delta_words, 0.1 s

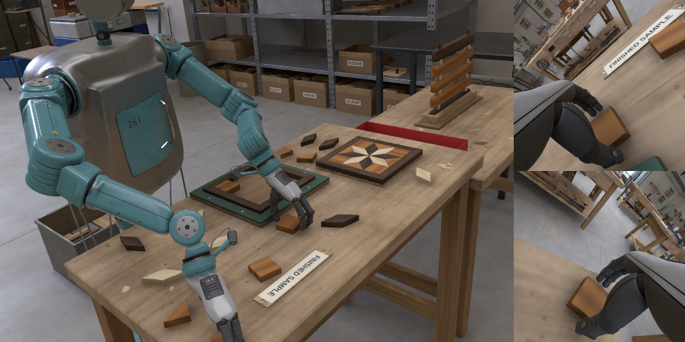R -131 667 667, -1 100 0, 40 0 -92, 69, tips 15 5 124, 21 89 125, 4 89 125. L 9 667 1061, 0 100 0, -79 0 61, 69, tips 15 -5 124, 21 -89 125, 4 -89 125. Base. Camera 687, -5 43 90, 99 12 0

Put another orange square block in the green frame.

R right 0 close 7t500505500i500493500m500494500 L right 0 close 7t500494500i500506500m500506500 B500500500
